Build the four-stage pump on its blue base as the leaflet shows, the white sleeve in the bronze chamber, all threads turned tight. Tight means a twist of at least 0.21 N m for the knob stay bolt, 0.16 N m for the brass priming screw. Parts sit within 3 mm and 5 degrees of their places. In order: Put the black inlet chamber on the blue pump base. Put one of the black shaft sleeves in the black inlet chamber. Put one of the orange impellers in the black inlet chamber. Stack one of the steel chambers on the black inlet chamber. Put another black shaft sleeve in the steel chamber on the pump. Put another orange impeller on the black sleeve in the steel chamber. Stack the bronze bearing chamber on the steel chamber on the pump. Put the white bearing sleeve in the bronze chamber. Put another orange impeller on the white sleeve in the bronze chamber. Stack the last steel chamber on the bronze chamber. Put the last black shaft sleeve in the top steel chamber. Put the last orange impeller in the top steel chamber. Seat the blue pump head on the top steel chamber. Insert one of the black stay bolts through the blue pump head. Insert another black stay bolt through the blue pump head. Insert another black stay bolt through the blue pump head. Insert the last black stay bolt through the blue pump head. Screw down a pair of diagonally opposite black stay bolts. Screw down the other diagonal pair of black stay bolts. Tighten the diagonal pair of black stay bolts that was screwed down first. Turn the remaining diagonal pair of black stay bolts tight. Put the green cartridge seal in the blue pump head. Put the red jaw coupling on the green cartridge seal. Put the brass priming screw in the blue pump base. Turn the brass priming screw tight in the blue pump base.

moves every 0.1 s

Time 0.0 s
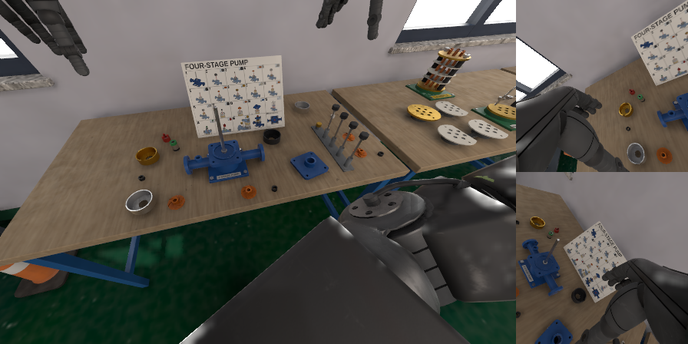C550 R535515345500600500439500580080t513490603i518589604m503590605r489590602l476588586e597499276 L437518318500600500560500420081t513510603i518411604m503410605r489410602l476412586e429480227 E463551

R500499498 L500499498
E510502
E535506
E568513
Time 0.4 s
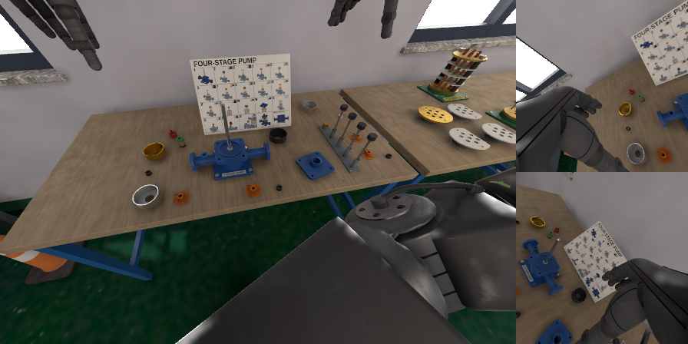C551 R543515342500600500445500584080t513490603i518589604m503590605r489590602l476588586e599499270 L444518323500600500555500416081t513510603i518411604m503410605r489410602l476412586e429480232 E468551

E598518
E612521
E608520
E584515
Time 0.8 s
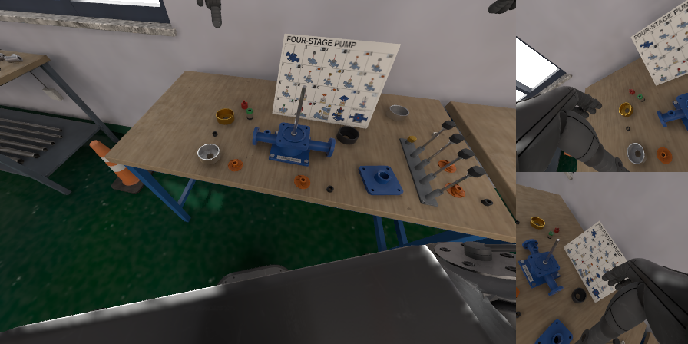C556 R586513314500600500486500599080t513490603i518589604m503590605r489590602l476588586e606498225 L488516339500600500513500401081t513510603i518411604m503410605r489410602l476412586e435479264 E493556

hold
L499500499
hold
hold
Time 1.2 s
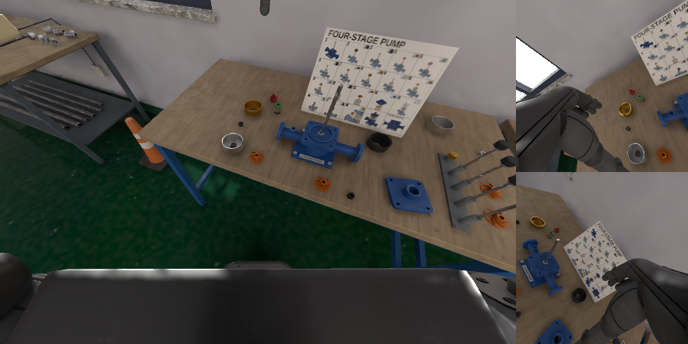C557 R595513304500600500499500600080t513490603i518589604m503590605r489590602l476588586e604497212 L501516341500600500501500400081t513510603i518411604m503410605r489410602l476412586e439478272 E500557

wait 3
L499498499
R499496499e500496500 L499495499e500496500
R499490499e500491500 L499490499e500491500
R499483499e500484500 L498484498e500484500
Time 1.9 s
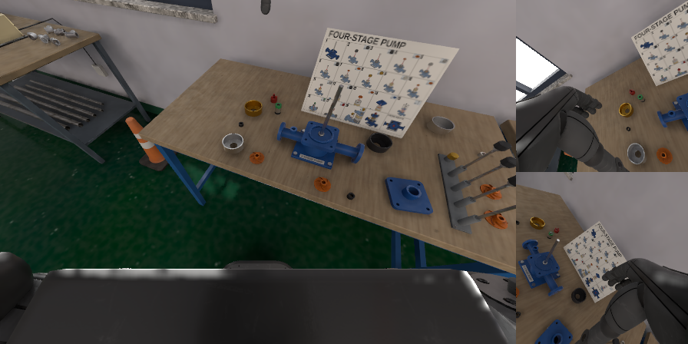C557 R595513304500600500499500600080t513490603i518589604m503590605r489590602l476588586e604497212 L501516341500600500501500400081t513510603i518411604m503410605r489410602l476412586e440478272 E500557

R498478499e500479500 L498478498e500479500
R498472499e500475501 L498473498e500475500
R498467499e499472502 L499467499e501474500
R499468499e500472502 L499468499e501474501
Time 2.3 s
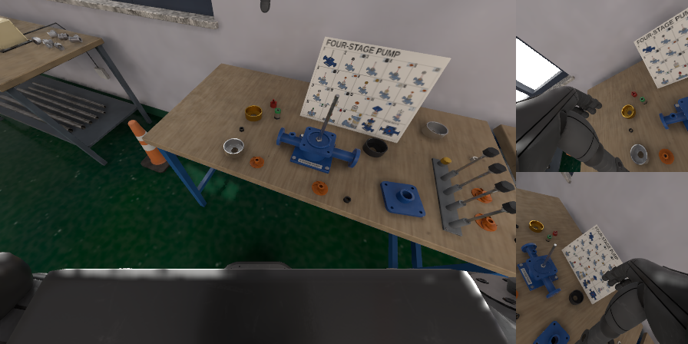C557 R595512304500600500499500600080t513490603i518589604m503590605r489590602l476588586e603497212 L501515341500600500501500400081t513510603i518411604m503410605r489410602l476412586e439478272 E500557

R499470499e500473501 L499471499e501474501
R499472498e500474500 L499473499e500474500
R499474498e500474499 L499474499e500474500
R499473498e500474500 L499473499e500473500
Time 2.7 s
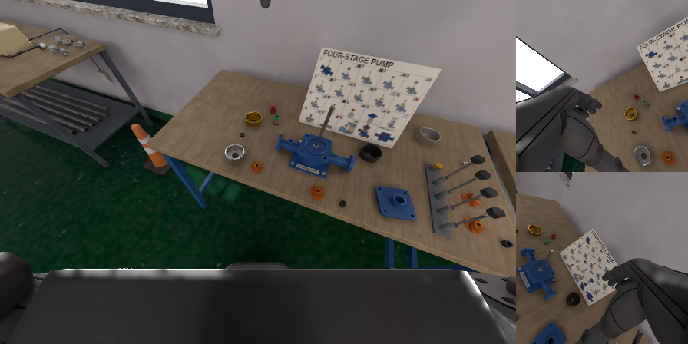C557 R595511304500600500499500600080t513490603i518589604m503590605r489590602l476588586e603497213 L501514341500600500501500400081t513510603i518411604m503410605r489410602l476412586e440478272 E500557

R498473499e500473500 L498472498e500473500
R498473499e500473500 L498473498e500473500
R498472499e500473500 L498472499e500473500
R499473498e501474500 L499474499e500473500
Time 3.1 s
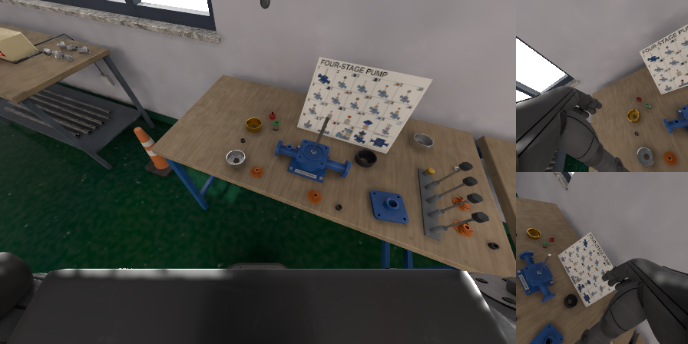C557 R595511304500600500499500600080t513490603i518589604m503590605r489590602l476588586e603497213 L501514341500600500501500400081t513510603i518411604m503410605r489410602l476412586e440478272 E500557

R499472498e501473500 L499473499e501473500
R499472499e500473500 L499473498e500473500
R499472499e500473501 L499472498e500473500
R498472499e500473501 L498472499e500473501
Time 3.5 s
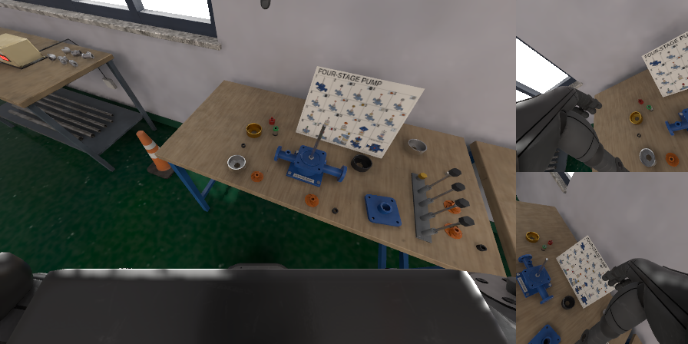C557 R595511304500600500499500600080t513490603i518589604m503590605r489590602l476588586e603497213 L501514340500600500501500400081t513510603i518411604m503410605r489410602l476412586e440478272 E500557

R498473498e500473500 L498473499e500473501
R498473498e500473500 L498473499e500473500
R499473498e500473500 L499473498e500473500
R499472499e500473501 L499472498e501473500
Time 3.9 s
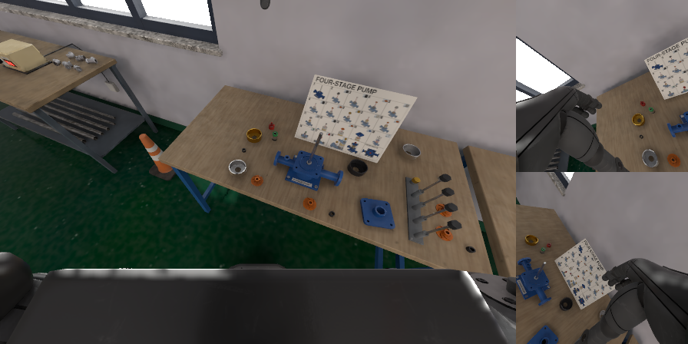C557 R595511304500600500499500600080t513490603i518589604m503590605r489590602l476588586e603497212 L501514341500600500501500400081t513510603i518411604m503410605r489410602l476412586e440478272 E500557

R499473499e500473501 L499473498e501473500
R499474499e501474500 L499475499e500473500
R498478499e502475498 L498479499e499473501
R498484498e501481498 L498484499e499479501
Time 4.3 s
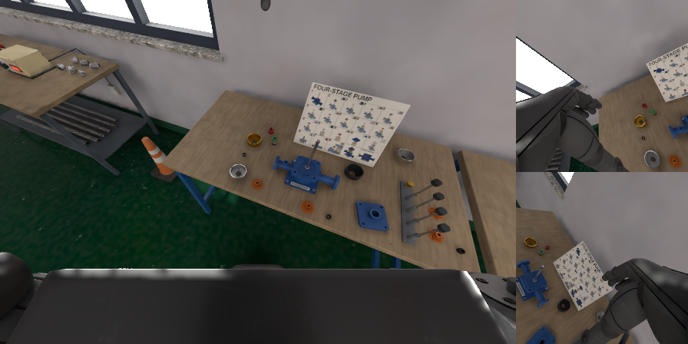C557 R595512304500600500499500600080t513490603i518589604m503590605r489590602l476588586e603497212 L501515341500600500501500400081t513510603i518411604m503410605r489410602l476412586e439478272 E500557

R498491498
hold
R499497499
L499498499
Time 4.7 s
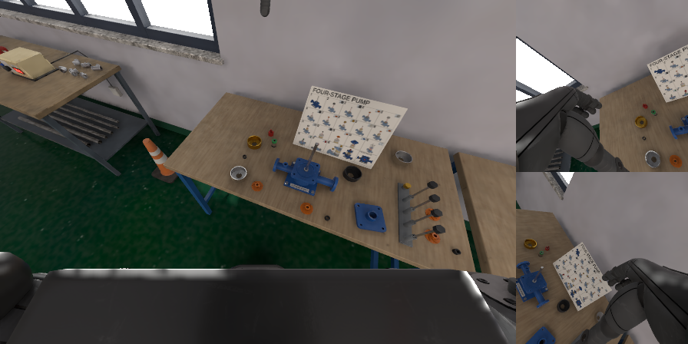C557 R595513304500600500499500600080t513490603i518589604m503590605r489590602l476588586e604497212 L501516341500600500501500400081t513510603i518411604m503410605r489410602l476412586e439478272 E500557

hold
hold
hold
B502499497
B508495487
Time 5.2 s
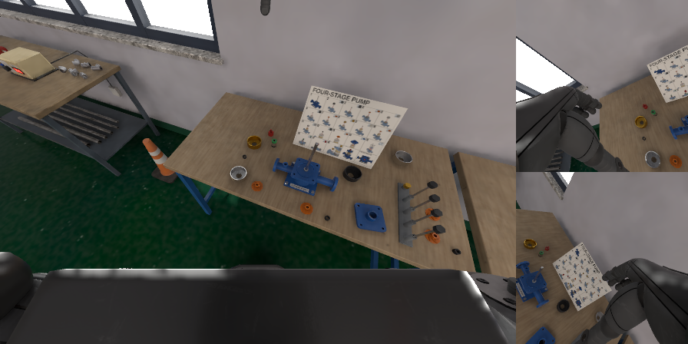C557 R595513304500600500499500600080t513490603i518589604m503590605r489590602l476588586e604497212 L501516341500600500501500400081t513510603i518411604m503410605r489410602l476412586e440479272 E500557

B517489472
B526482456
B533477442
B539473433
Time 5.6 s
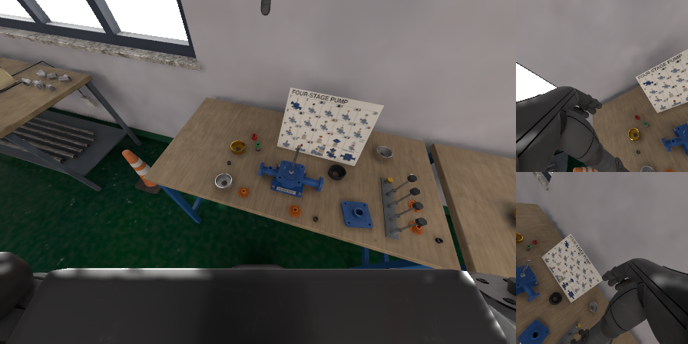C557 R595512304500600500499500600080t513490603i518589604m503590605r489590602l476588586e605497213 L501516341500600500501500400081t513510603i518411604m503410605r489410602l476412586e441479273 E500557

B541471430
B540471431
B537474436
B531478446
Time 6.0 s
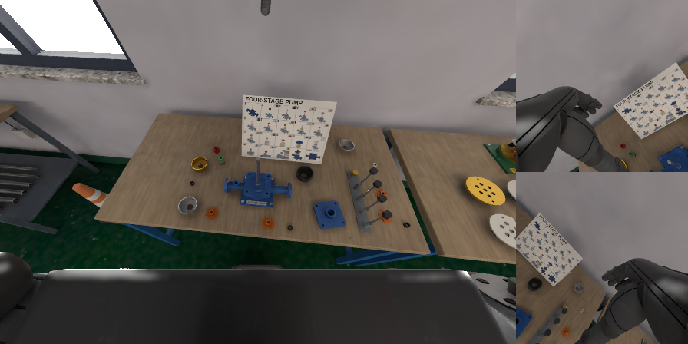C557 R595513303499600499499501600080t513490603i518589604m503590605r489590602l476588586e603497210 L501516340500600499501499400081t513510603i518411604m503410605r489410602l476412586e439478270 E500557

B523484460
B513491477
hold
hold
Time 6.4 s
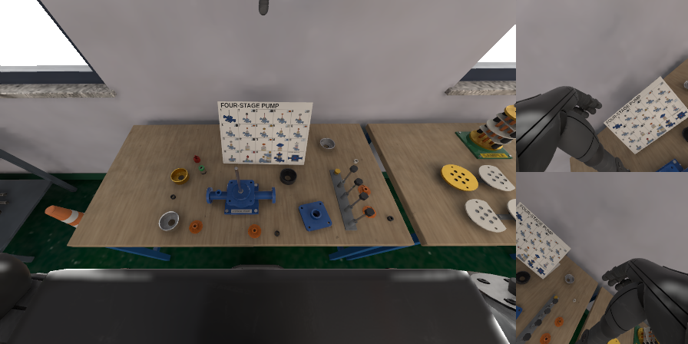C557 R594513303499600500499500600080t513490603i518589604m503590605r489590602l476588586e602497210 L500516340500600500501500400081t513510603i518411604m503410605r489410602l476412586e437478270 E500557

hold
hold
hold
hold
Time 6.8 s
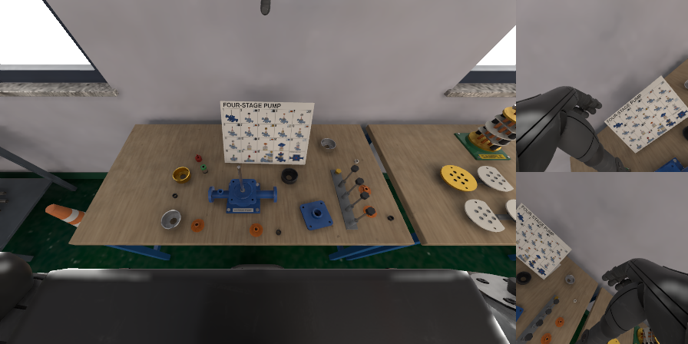C557 R595513304500600500499500600080t513490603i518589604m503590605r489590602l476588586e604497213 L501516341500600500501500400081t513510603i518411604m503410605r489410602l476412586e440479273 E500557

hold
hold
hold
hold
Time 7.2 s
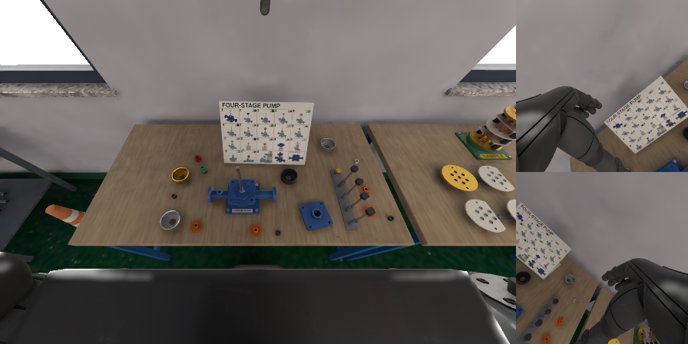C557 R595513304500600500499500600080t513490603i518589604m503590605r489590602l476588586e603497212 L501516341500600500501500400081t513510603i518411604m503410605r489410602l476412586e439478272 E500557

hold
hold
hold
Rr500499500
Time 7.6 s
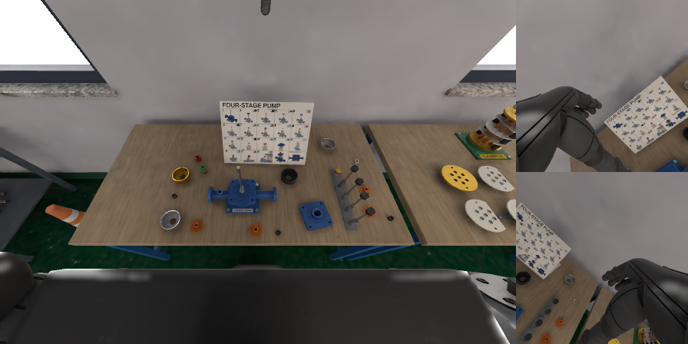C557 R595513304500600500499500600080t513490603i518589604m503590605r489590602l476588586e603497212 L501516341500600500501500400081t513510603i518411604m503410605r489410602l476412586e439479272 E500557

Ri501500500r500485501l500495502
Ri502500500m501500500r500459492l503472506
Rm502500500r502447467l506450491
Rr502461457l506451467
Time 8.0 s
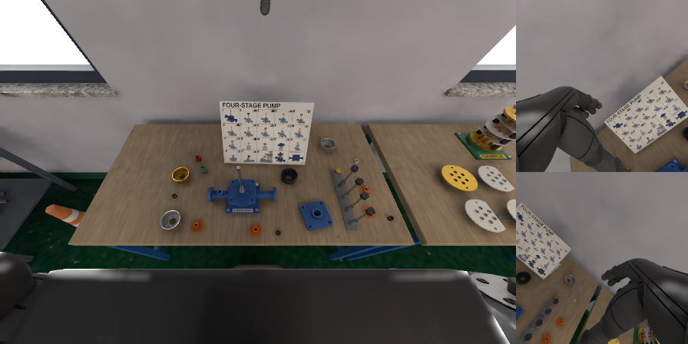C557 R595513304500600500499500600080t513490603i519589604m504590605r490550594l480561591e604497212 L501516341500600500501500400081t513510603i518411604m503410605r489410602l476412586e439478272 E500557

Rr502483462l502471460
Rl501493473
Rr500500493l501501490
Rl501501497
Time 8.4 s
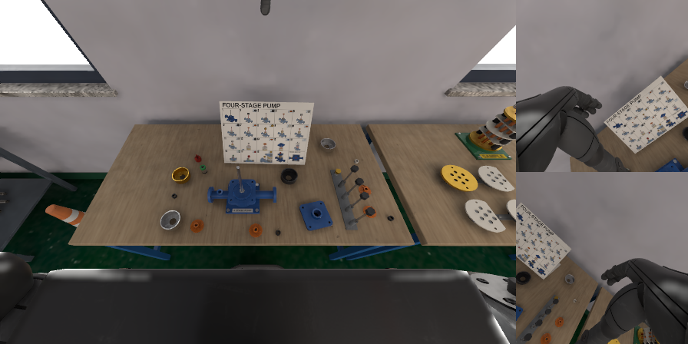C557 R595513304500600500499500600080t513489603i520589604m505590605r492534557l482532552e603497212 L501516341500600500501500400081t513510603i518411604m503410605r489410602l476412586e439478272 E500557

R499501500r500500499
R501507507e508504508
R504518519501499501500l500500499e518510517
R507531532502498502500e528519527
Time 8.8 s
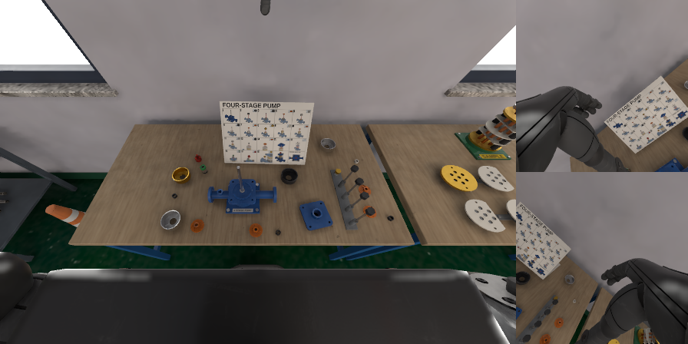C557 R596515306499600500498500600080t513489603i520589604m505590605r492534556l482533551e606498215 L501516341500600500501500400081t513510603i518411604m503410605r489410602l476412586e440479272 E500557

R507545544503497504500e535528536
R504558553504496506500e540540544
R498569558506495508500e542553550
R489578560508495510500e541566552
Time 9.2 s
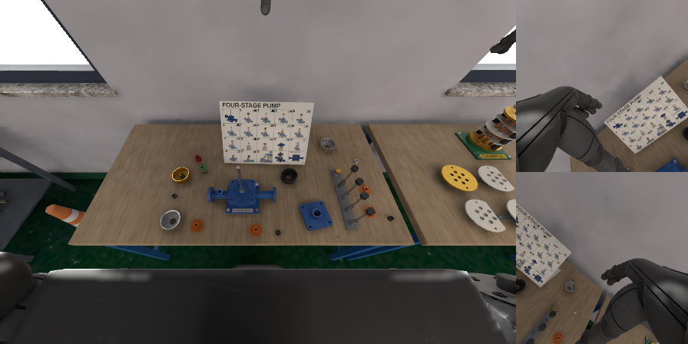C557 R597532323493600503494497600080t513489603i520589604m505590605r492534556l482533550e618510228 L501516341500600500501500400081t513510603i518411604m503410605r489410602l476412586e439478272 E500557

R480583557510495513500e535578551
R470584553511496515500e527587548
R462581545512497517500e516592541
R457575536513498519500
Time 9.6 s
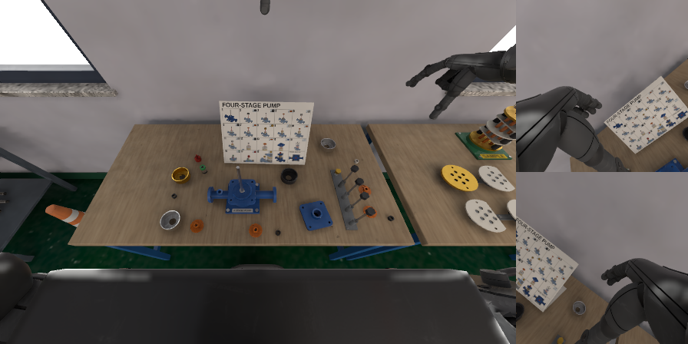C557 R588560341477597512490485598080t513489603i520589604m505590605r492534556l482533550e627536244 L501516340500600500501500400081t513510603i518411604m503410605r489410602l476412586e439478271 E500557

R456565527513500520500e498591522
R457553519512500519500e491584515
R461541513511501517500e487571510
R469531508509501513500e487554504
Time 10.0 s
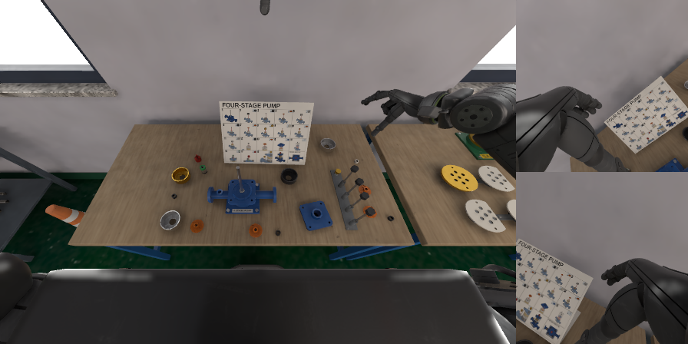C557 R574579350457587524495471596080t513489603i520589604m505590605r492534556l482533550e626564250 L501516340500600500501500400081t513510603i518411604m503410605r489410602l476412586e439478271 E500557

R478520504506502510500e488540502
R487511501e493522500
R493504499e496511500
hold
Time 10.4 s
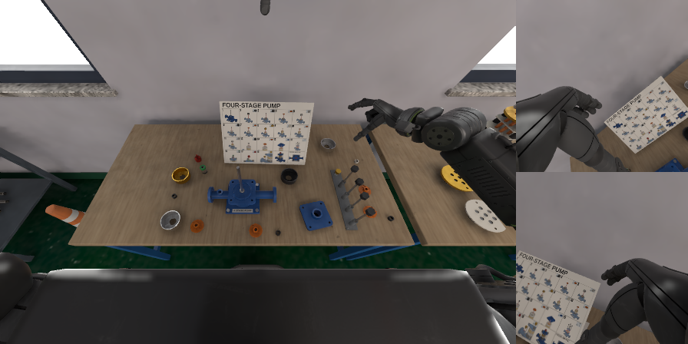C557 R569585351450582529499466594080t513489603i520589604m505590605r492534556l482533550e623573251 L501516340500600500501500400081t513510603i518411604m503410605r489410602l476412586e439478272 E500557

hold
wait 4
R498498498
hold
hold
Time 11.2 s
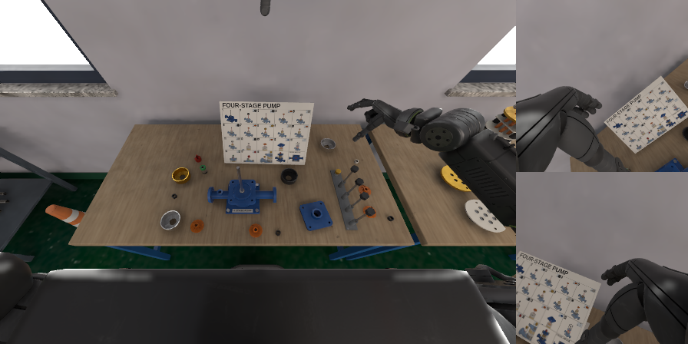C557 R569585351450582529499466594080t513489603i520589604m505590605r492534556l482533550e623574251 L501516340500600500501500400081t513510603i518411604m503410605r489410602l476412586e439478272 E500557

hold
R495509500499499499500
R491520502498498498500
R486535504496497497500
R482544506495496496500
